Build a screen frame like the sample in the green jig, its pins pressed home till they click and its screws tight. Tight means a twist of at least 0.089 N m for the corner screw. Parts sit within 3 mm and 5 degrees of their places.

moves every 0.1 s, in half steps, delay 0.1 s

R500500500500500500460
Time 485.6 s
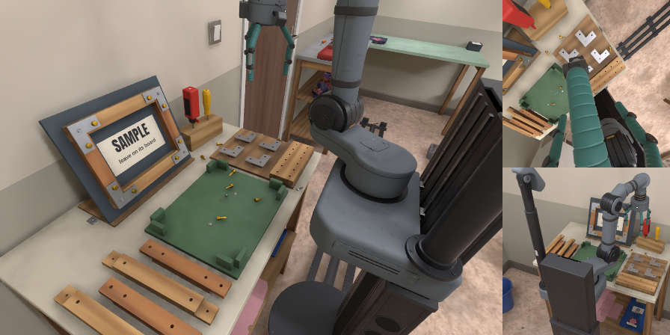C538 R509564447500600500545500589128e549498406

R504510505500502500460
R512524514500508500460
R524546527500520500460
R534568540500534500460
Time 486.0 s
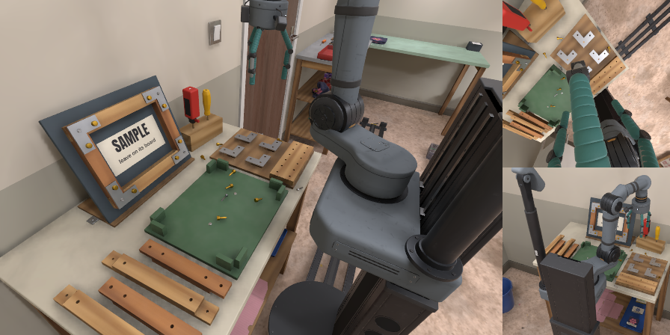C538 R510568450500600500550500587110e550498406

R542584549500548500460
R546590552501558502460
R548590552501562502460
R548588552502564499464
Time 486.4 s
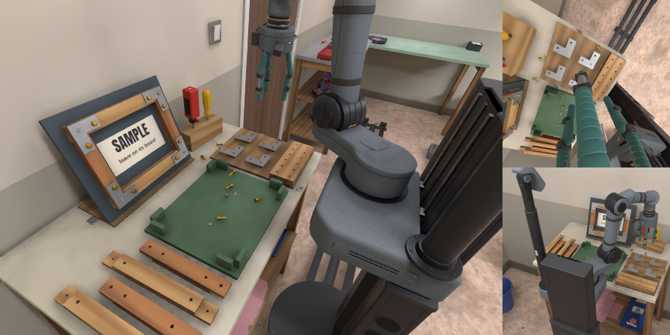C538 R520587460500600499578501562074e550498411

R545588551502564499500
R543588551503564501500
R543588551503564501500
R545590551502562499500
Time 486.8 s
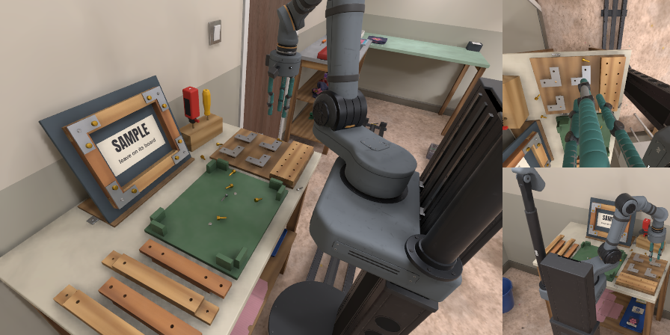C538 R529607472500600499598500518043e548501424

R541590546502556499500
R534584540503548501500
R522572528503534501500
R512554514504522498500
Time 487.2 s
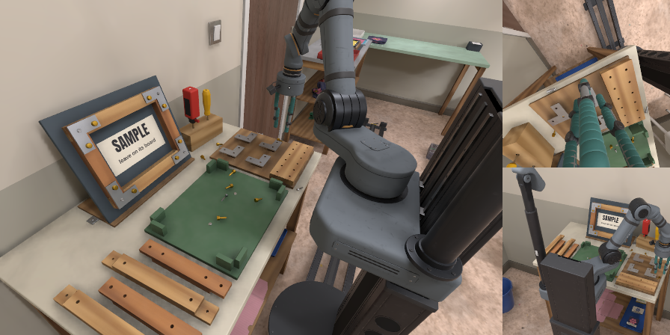C538 R538626481499600499598500478043e548509440

R504536505504512498500
R499520503
R499510503
R501506502
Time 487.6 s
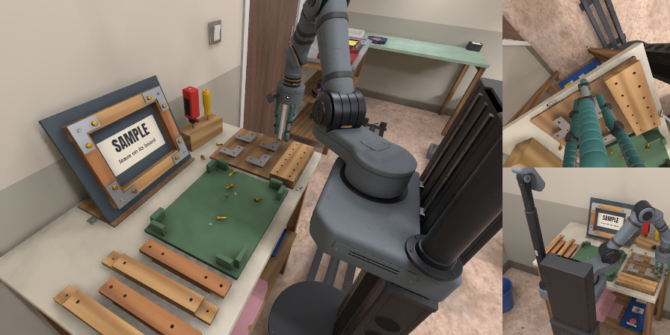C538 R539633482500600500596500471043e547513446

R500502500
hold
hold
R500502500
R499514498
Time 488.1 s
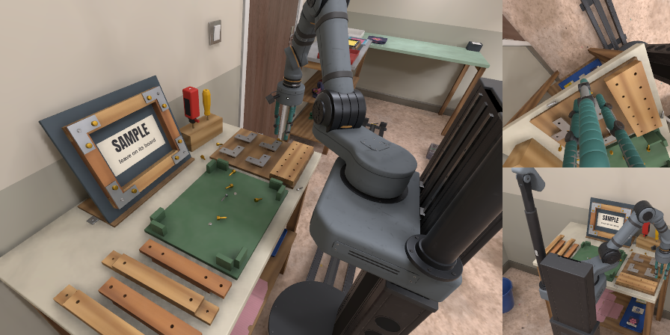C538 R539634482500600500596500471043e547514446

R499526498
R500528500
R500524500
R500514500
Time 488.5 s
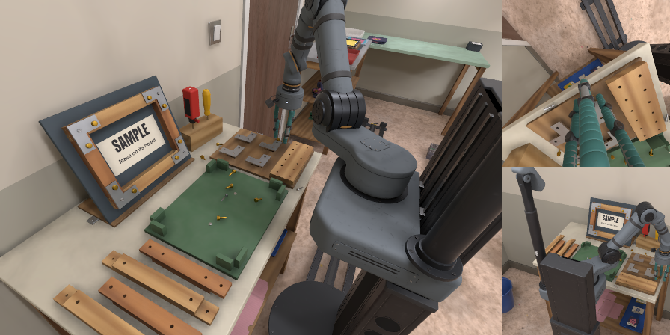C538 R538638482500600500596500471043e546516449

hold
R500502500
R500502500498498501487
hold
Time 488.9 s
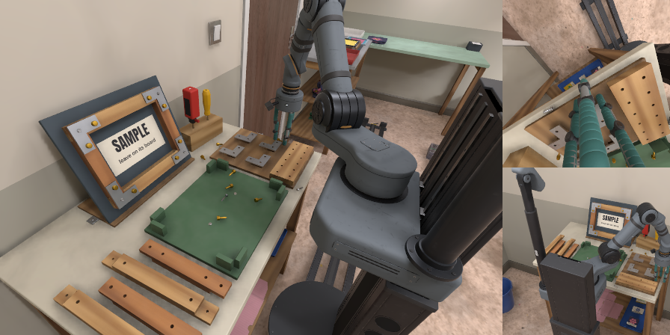C538 R538640482500600500596500471043e546517450

R500500500500500500500
hold
hold
hold
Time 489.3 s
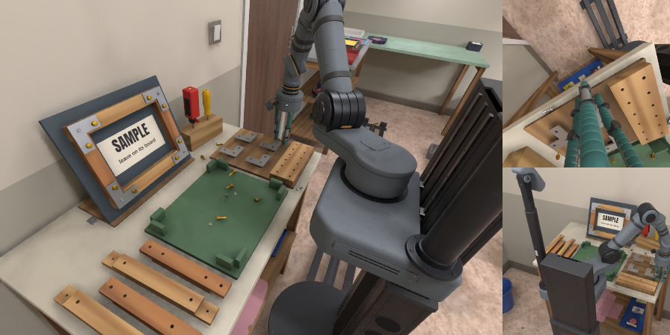C538 R538640482500600500596500472033e546517451

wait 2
R500486500
R500468500
R500450500
R500440500
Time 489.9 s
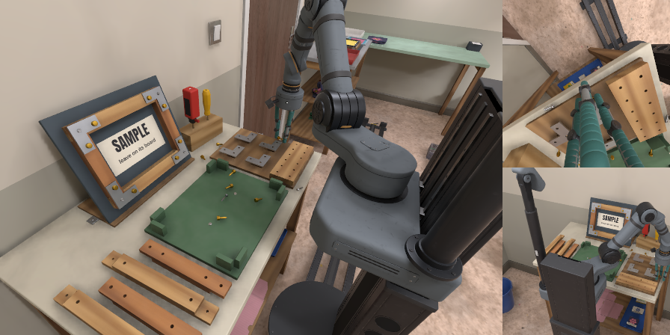C538 R538637482500600500596500472033e546515448

R500444500
R500454500
R500474500
hold
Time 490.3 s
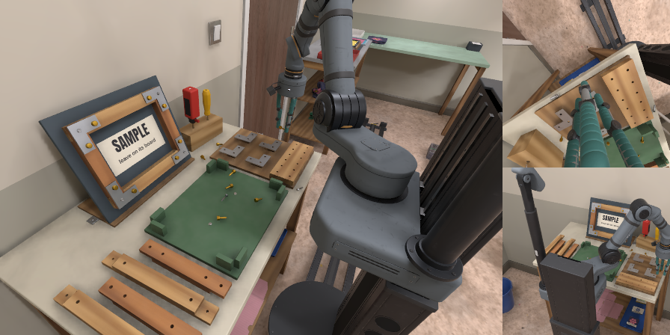C538 R539625482500600500596500472033e548509441

hold
hold
B500499500
B500492500
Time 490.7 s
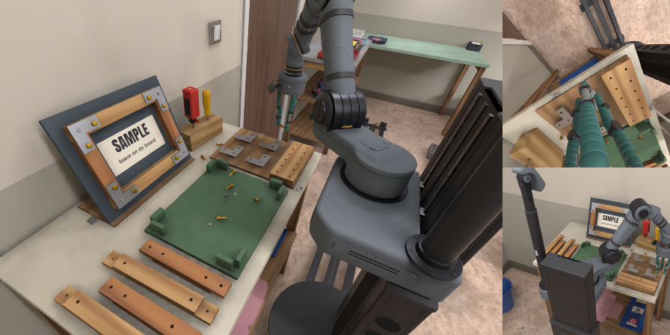C538 R539624482500600500596500472033e548509441

B500479500
B500465500
B500453500
B500445500
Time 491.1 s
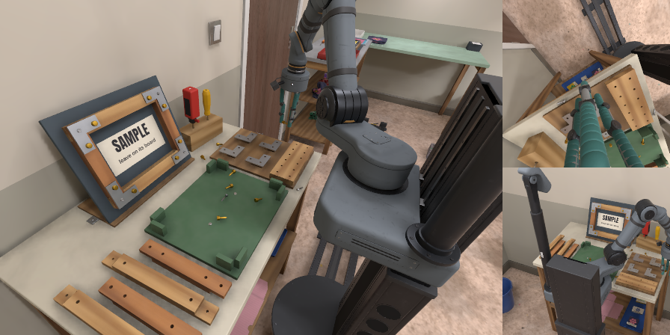C538 R543624492500600500596500472033e552509448

B500442500
B500443499
B500448499
B500457500
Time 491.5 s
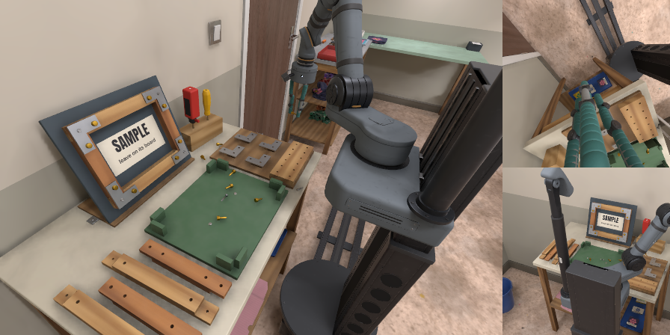C538 R556624515500600500596500472033e564509471

B500470500
B500485500
hold
hold
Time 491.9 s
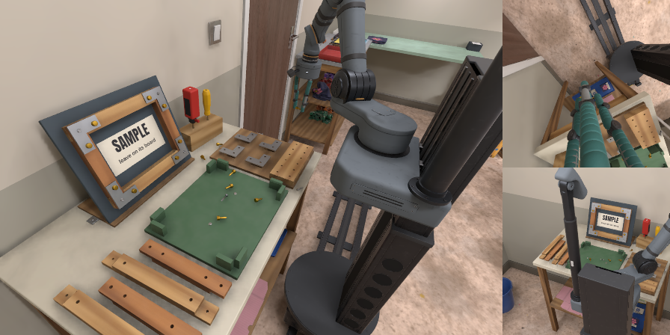C538 R561624525499600499596500472033e571509484

hold
hold
hold
hold
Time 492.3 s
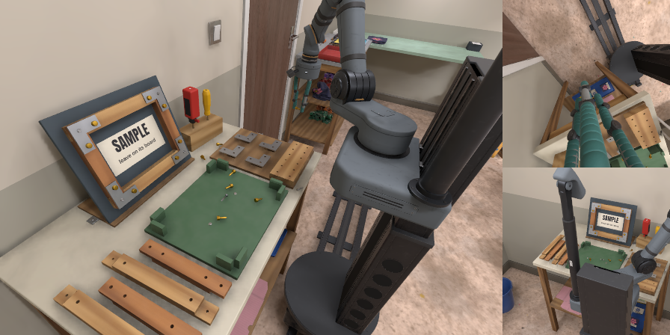C538 R561624524500600500596500472033e570509483

hold
R490500482500502500500
R477500462
R461500438500506500500
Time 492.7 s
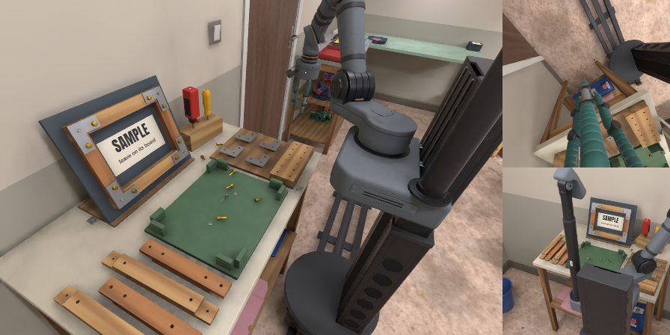C538 R559624522499600500596500471033e570509482

R452500421500510500500
R447500414499510498500
R446500412497512499500
R445500410498514501500
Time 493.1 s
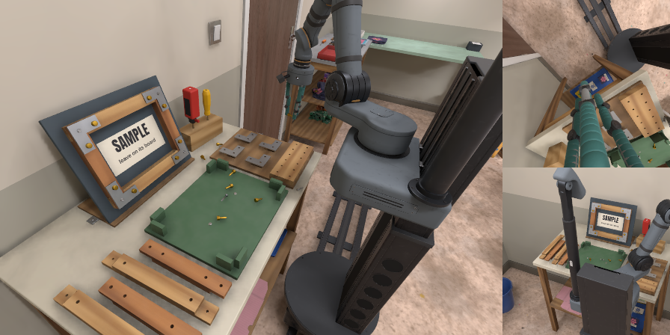C538 R548624504500600500593500464033e563505471

R446500412498514501500
R448500411499514498500
R445500410499514498500
R446500412498514501500
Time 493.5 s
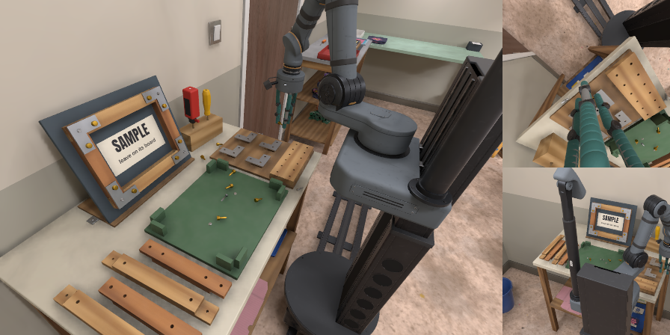C538 R536624485500600500589500454033e555502457

R446500412498516501500
R446500412498516501500
R445502410498516501500
R445502410498516501500
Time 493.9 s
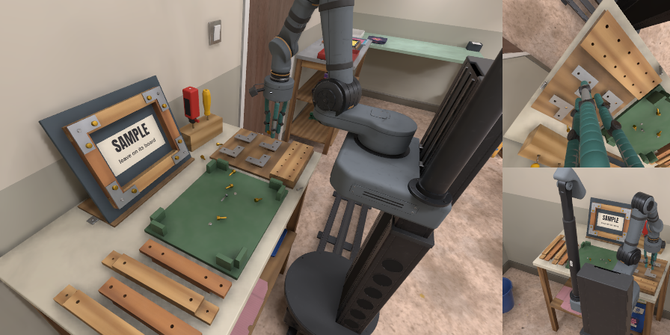C538 R524624465500600500583500444033e547501444

R446500412498516501500
R447500414499516503500
R446500412501516502500
R446500412500516500500
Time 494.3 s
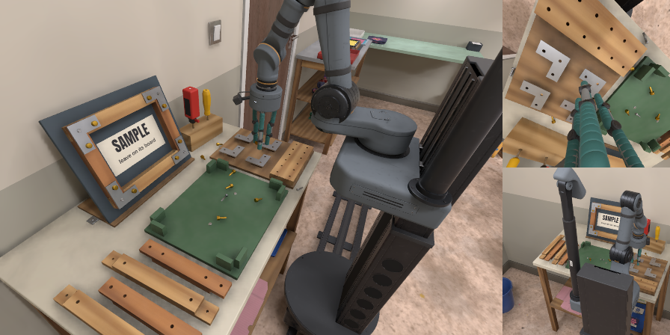C538 R512624445500600500575500434033e540501430

R446502412498516501500
R446502412498516501500
R446500412498516501500
R446500412499516503500
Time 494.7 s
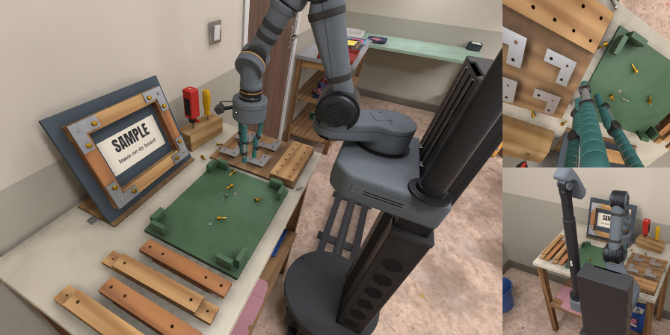C538 R500625425501600500566500425033e533502417

R446500412499516503500
R446500412500514500500
R444502413500514500500
R444508413499512503500
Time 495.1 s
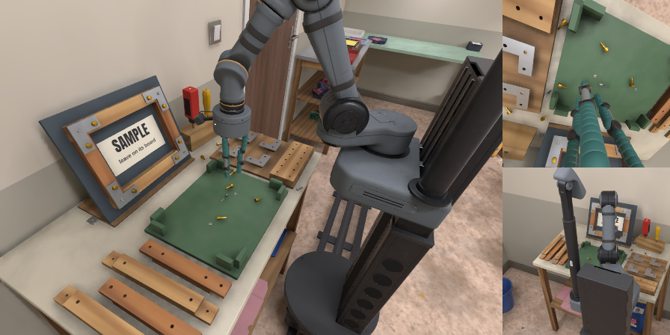C538 R488624405501600500557500418033e526505404

R447514414499512503500
R454532426499510503500
R462550440498510501500
R476552464498508501500
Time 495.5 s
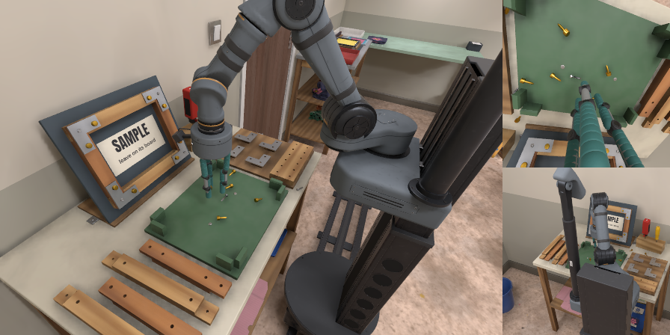C538 R477630388500600500550500413033e517512392

R490546487499504503500
R497530499
R501516502
R501508502
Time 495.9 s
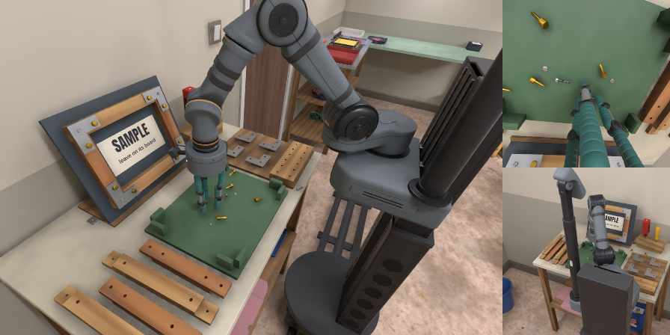C538 R474639384500600500547500412033e511518389

R501504502
hold
hold
hold
R500500500500500500510
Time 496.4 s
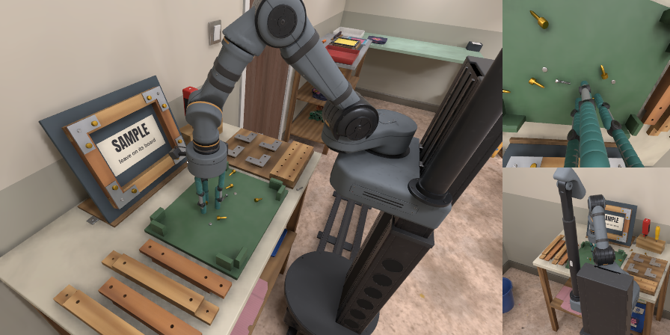C538 R475639384500600500547500412033e510519389

R500500500500500500508
hold
hold
R500496500
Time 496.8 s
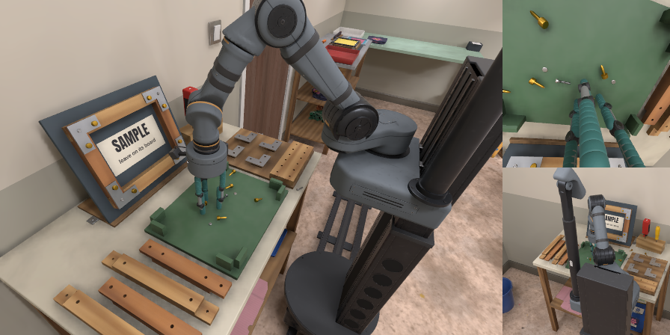C538 R475639384500600500547500412041e510519389

R500480500
R500460506
R509444527500492500500
R520438552500484500500
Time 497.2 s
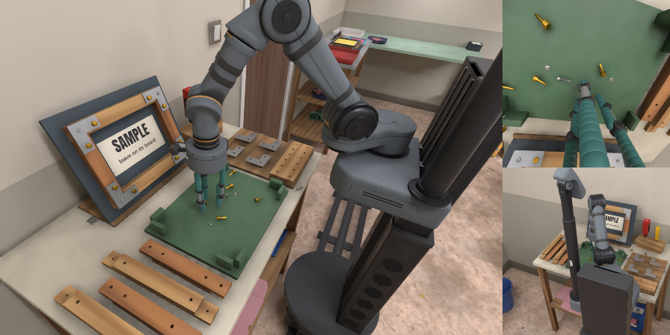C538 R475635385499600500547500412041e513516390

R528454577500480500500
R534478592499478498500
R536494596501476497500
R536498596502474499500
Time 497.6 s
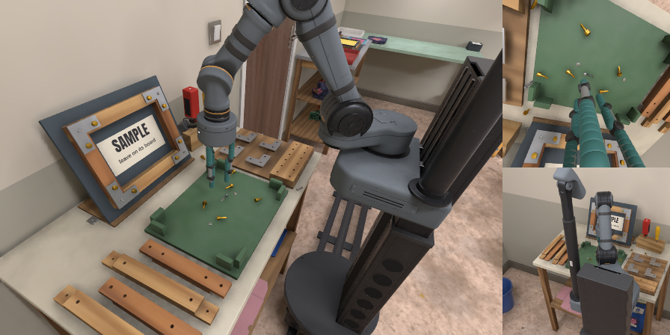C538 R481625400499600499559500420041e521508400

R536500597502472499500
R537500599499472498500
R537500599499472498500
R536500596502470499500
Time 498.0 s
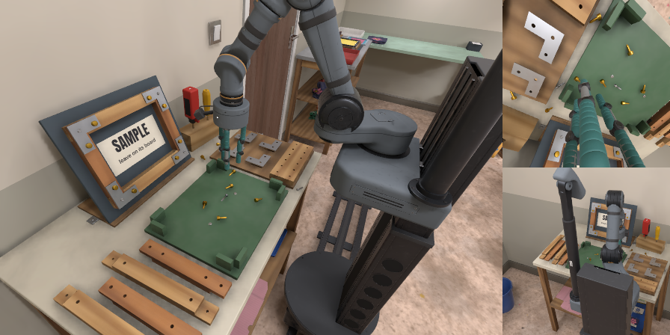C538 R489625422499600500575500434041e525506414

R538500595502468499500
R536500597502468499500
R536500597502470499500
R536500597500470500500
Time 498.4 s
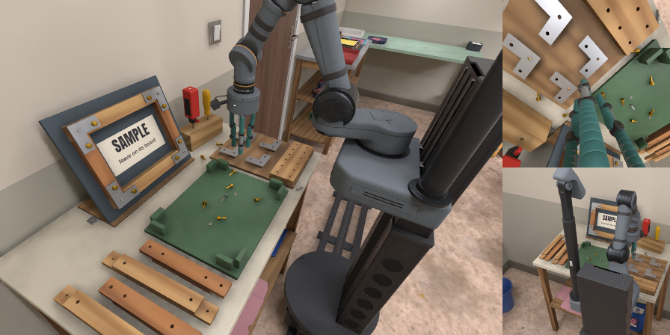C538 R497625444499600500588500453041e530505429

R536500597500470500500
R536500597502470499500
R536500596502472499500
R535500598502474499500
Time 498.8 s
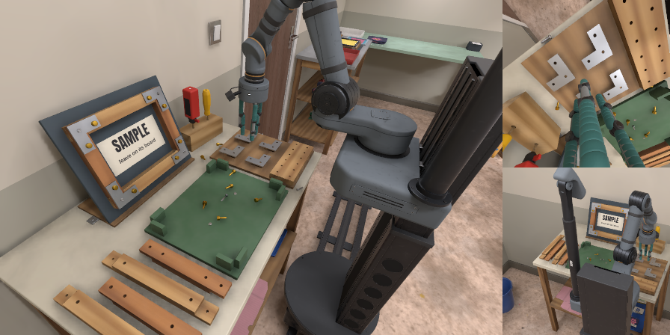C538 R505625466500600500597500474041e535505443

R536502597502474499500
R536508596500476500500
R533520588500478500500
R528532577502480499500
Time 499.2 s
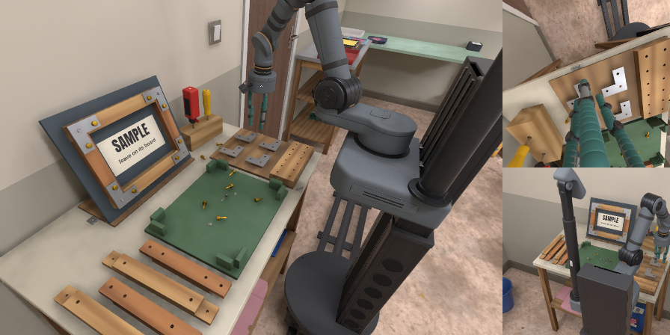C538 R513625487500600500600500494041e539508459

R519540551503486501500
R507540523503492501500
R503530507
R500516500
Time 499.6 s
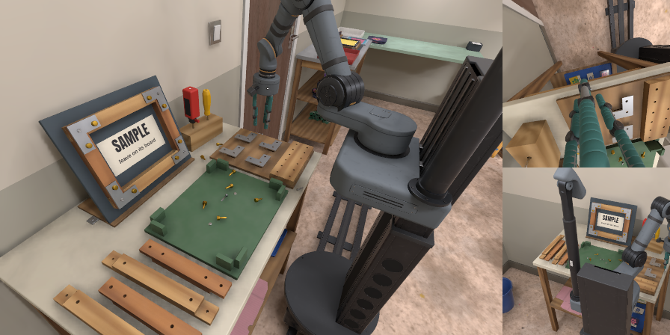C538 R517634499500600500600500505041e539513470

R500508500500500500500
R500504500
hold
hold
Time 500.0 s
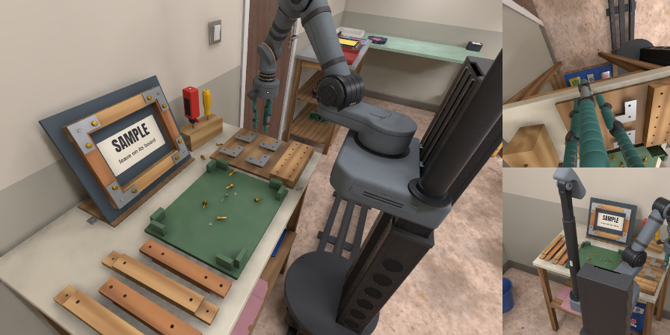C538 R518636499500600500600500505041e538515472

hold
hold
R501514502
R501528502500498500500
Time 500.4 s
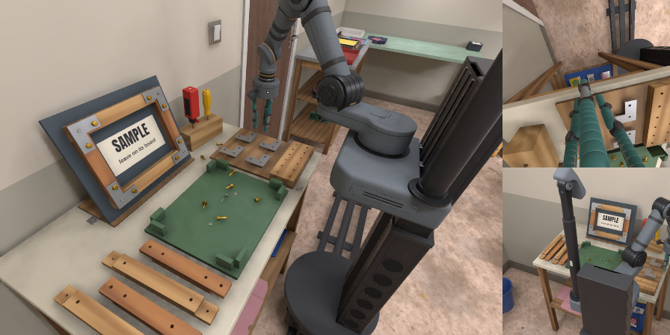C538 R517636499500600500600500505041e538515472

R501528502
R500524500
R500518500
R500520500
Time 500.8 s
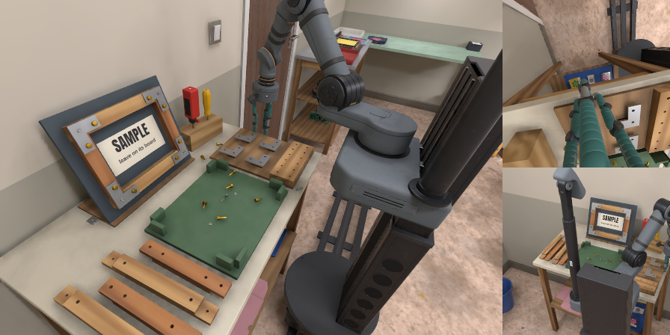C538 R518640500499600500600501506041e537517474

R500520500501500497500
R500520500500500496490
hold
hold
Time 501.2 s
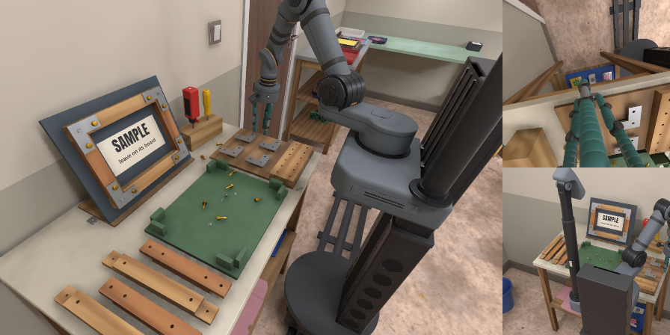C538 R517640500497600500600503507041e537517475

R504518500
hold
hold
hold
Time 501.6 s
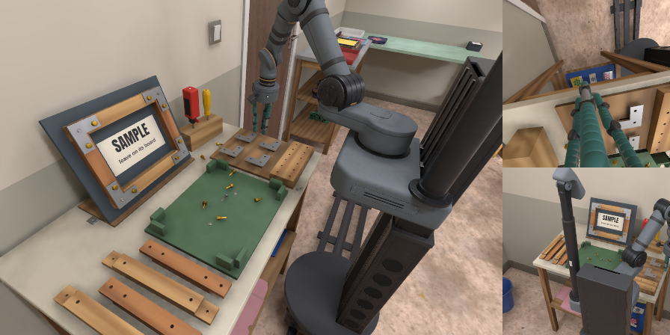C538 R516640500497600500600503507032e537517475

hold
hold
hold
hold
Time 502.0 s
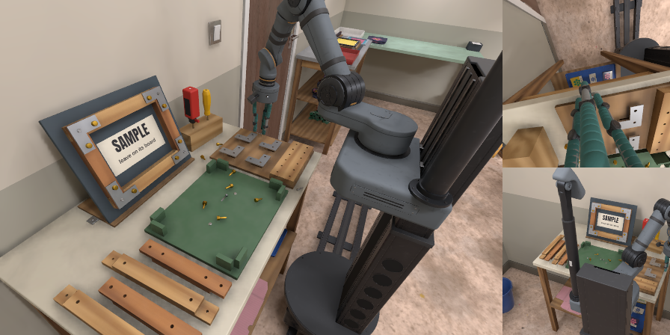C538 R516640500497600500600503507032e537517475

hold
hold
R509514501501502493509
R509508501
R509500501500500494500
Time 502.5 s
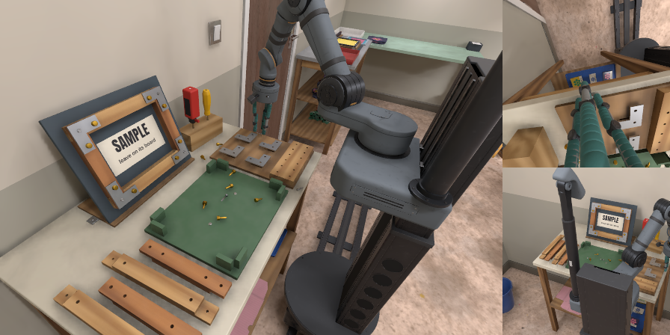C538 R516640500497600501600503507032e537517474

R507494501
R497488503
R493488503
R493494505
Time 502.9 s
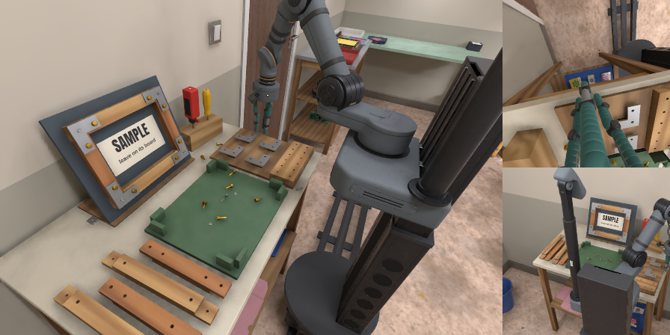C538 R517639500499600500600501507033e537517474

hold
hold
hold
hold
hold
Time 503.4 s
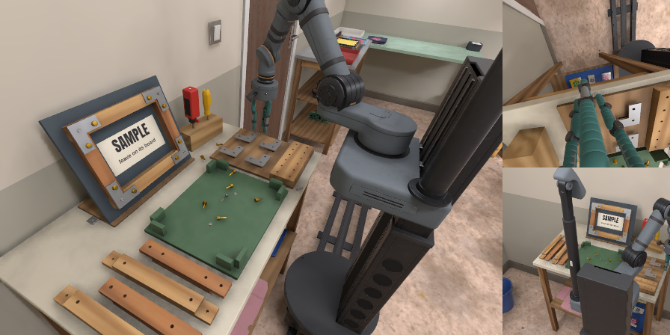C538 R517638501500600500600500507041e537517473

hold
R498502501500502500500
R498506501500504500500
R501512502500504500500
R501514502
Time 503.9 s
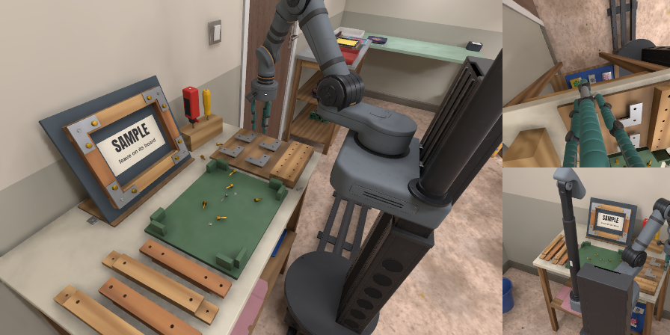C538 R516639501500600500600500505041e537517474

R500514500
R500512500
R499508498
hold
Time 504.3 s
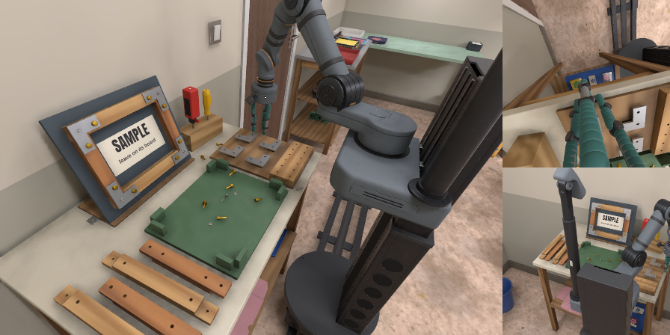C538 R516642501500600500600500504041e536519475

R499502498
R499502498
hold
hold
R500500500500500500490
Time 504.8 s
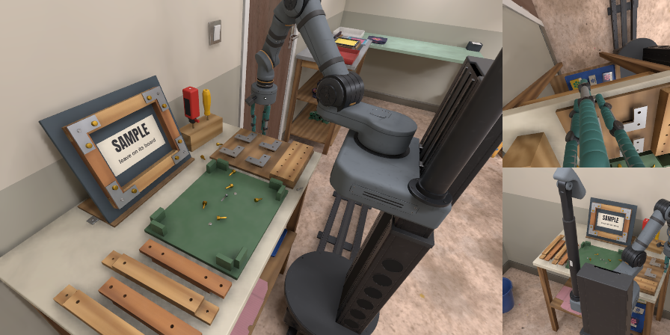C538 R516643500500600500600500504041e535519475

hold
hold
hold
hold
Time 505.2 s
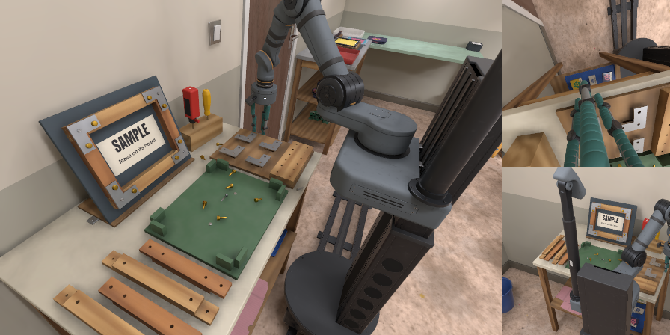C538 R516643500500600500600500504035e535519475

R500500500500500500496
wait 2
R500480500
R499458498
R499436492500496500500
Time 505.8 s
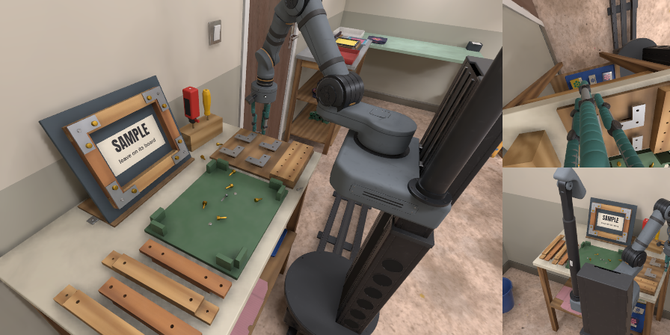C538 R516640501500600501600500504035e536518474

R498424484500492500500
R495424461499484498500
R489432437497478499500
R485448417499474498500
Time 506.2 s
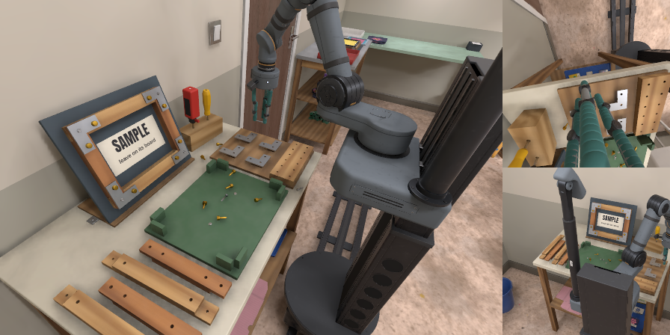C538 R515623494499600501599501513035e541509464

R483468403499472498500
R483484397499470498500
R484496398497468499500e504486446
R482500401497466499500
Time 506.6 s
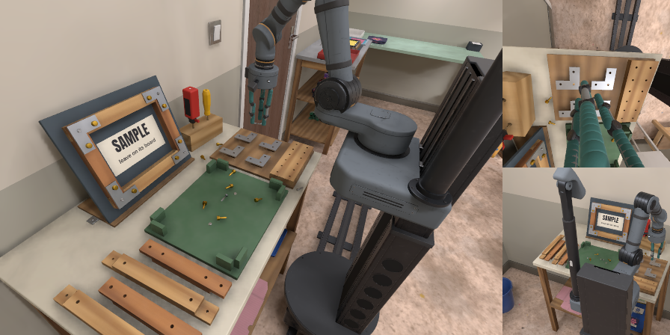C538 R511617473500600502594500534035e544502447

R484500400498466501500
R484500398498466501500
R483500397497466499500
R482500399497466499500
